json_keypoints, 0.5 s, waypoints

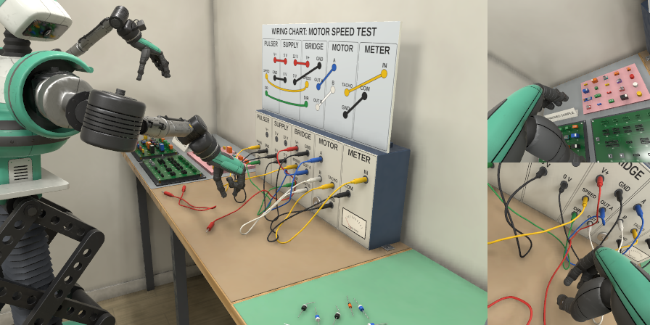R 403 -385 78, 4 9 -100, 88 -47 -1, 6, tips 15 32 124, 16 62 125, 7 44 74, -10 40 66, -21 39 59. L 512 113 352, 0 0 -100, -100 0 0, 96, tips 15 12 123, 21 -106 124, 4 -106 125, -13 -107 122, -28 -104 102. Base. Camera -320 -1164 510, 67 67 -31, 70 -71 -1
{"right": {"points": [398.2, -395.0, 197.3, 391.4, -378.5, 78.0, 414.3, -390.8, 77.8], "thumb": [14.9, 32.0, 124.2], "index": [15.6, 62.5, 125.1], "middle": [6.6, 43.6, 74.3], "ring": [-9.7, 40.4, 66.0], "little": [-21.5, 39.1, 59.4]}, "left": {"points": [511.4, 113.3, 472.5, 453.6, 112.9, 352.4, 569.6, 112.9, 352.5], "thumb": [15.1, 12.0, 123.1], "index": [21.1, -105.7, 124.2], "middle": [4.0, -106.2, 125.3], "ring": [-12.5, -106.9, 121.6], "little": [-28.1, -104.4, 102.2]}, "base": [0.0, 0.0, 0.000]}

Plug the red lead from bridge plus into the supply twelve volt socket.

{"right": {"points": [391.1, -393.7, 194.5, 376.0, -382.8, 75.2, 402.8, -380.7, 75.1], "thumb": [14.8, 31.2, 124.4], "index": [15.4, 63.1, 125.2], "middle": [6.5, 43.6, 74.4], "ring": [-9.8, 40.2, 66.6], "little": [-21.4, 39.4, 59.2]}, "left": {"points": [511.6, 113.3, 473.2, 453.9, 112.9, 353.0, 569.9, 112.8, 353.3]}, "base": [0.1, 0.0, 0.000]}
